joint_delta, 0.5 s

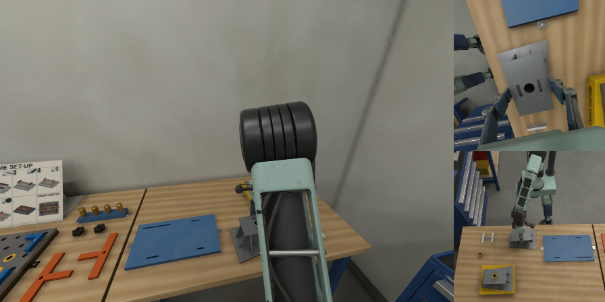R joints -3 24 -24 107 12 51 -117, 470 -137 957, 0 0 -100, 100 0 0, 89. Torso joints 340. Base. Camera 10 112 1510, 88 -23 -41, -25 -97 0

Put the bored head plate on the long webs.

R497487497495492515506491 B500500500
